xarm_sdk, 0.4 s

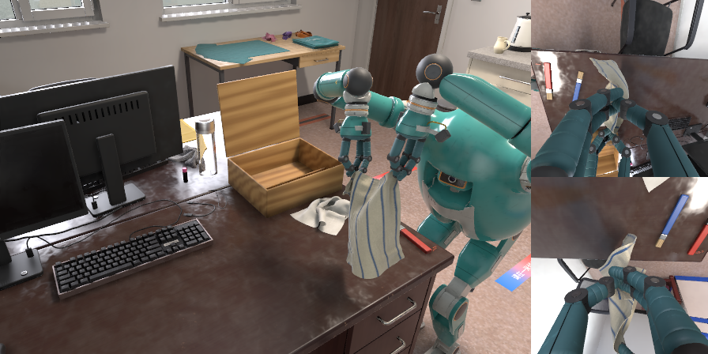R 550 -39 282, 23 32 -92, -97 7 -22, 0, tips 0 -3 143, 12 -6 142, -12 4 146. L 549 90 346, 25 0 -97, 97 1 25, 0, tips 0 -3 143, 12 -3 146, -12 -4 147. Base. Camera 1256 599 810, -48 -72 -51, -83 55 1
right.set_servo_cartesian([549.7, -39.4, 281.6, -166.7, 19.4, -89.7])
right.set_gripper_position(0)
right.move_thumb(0.0, -2.7, 142.9)
right.move_index(11.5, -6.1, 142.1)
right.move_middle(-11.5, 4.2, 146.4)
left.set_servo_cartesian([549.2, 90.3, 345.6, 165.4, 0.2, 90.4])
left.set_gripper_position(0)
left.move_thumb(0.0, -2.6, 143.2)
left.move_index(11.5, -2.7, 146.5)
left.move_middle(-11.5, -4.1, 146.8)
base.move(0.0, 0.0, 0.0)

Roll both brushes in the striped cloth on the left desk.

right.set_servo_cartesian([549.8, -33.5, 272.6, -171.8, 29.0, -90.0])
right.set_gripper_position(117)
right.move_thumb(0.0, -18.0, 145.6)
right.move_index(11.5, 14.1, 146.8)
right.move_middle(-11.5, 16.0, 146.5)
left.set_servo_cartesian([548.7, 85.4, 357.6, 165.4, 0.1, 90.3])
left.move_thumb(0.0, -25.8, 126.2)
left.move_index(11.5, 19.4, 133.7)
left.move_middle(-11.5, 18.5, 133.4)
